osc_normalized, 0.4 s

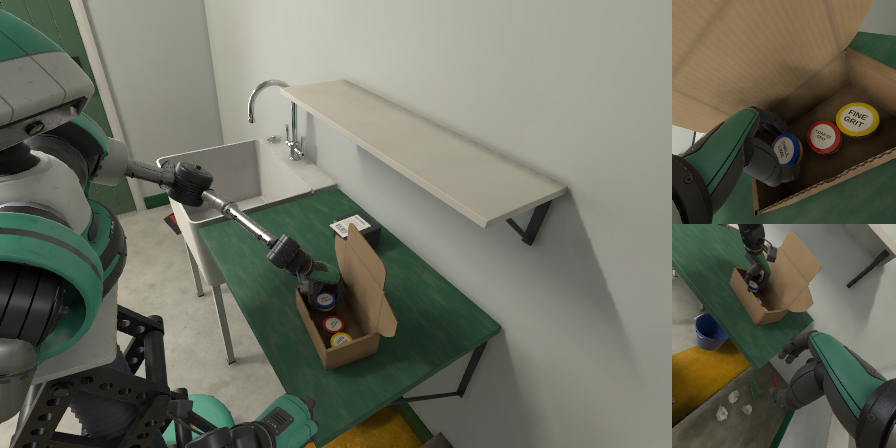R 308 -354 154, 12 7 -99, 85 51 14, 47, tips 15 16 124, 24 78 125, 7 78 125, -10 40 66, -21 39 59. L 521 -18 48, 1 1 -100, -100 0 -1, 48, tips 16 -14 125, 25 -76 126, 5 -79 125, -10 -43 56, -22 -42 51. Base. Camera 234 -643 807, 35 73 -59, 91 -41 5

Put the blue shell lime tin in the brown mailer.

[0.000, 0.000, 0.000, 0.000, 0.000, 0.000, 0.02, 0.000, 0.000, 0.000, 0.000, 0.000, 0.000, 0.000, 0.000, 0.000, 0.000, 0.000, 0.000, 0.000, 0.000, 0.000, -0.001, 0.000, -0.129, -0.005, 0.015, 0.000, 0.31, 0.000, 0.000, 0.000, 0.000, 0.000, 0.000, 0.000, 0.000, 0.000, 0.000, 0.000, 0.000, 0.000, 0.000, 0.000, 0.000, 0.000, 0.000]
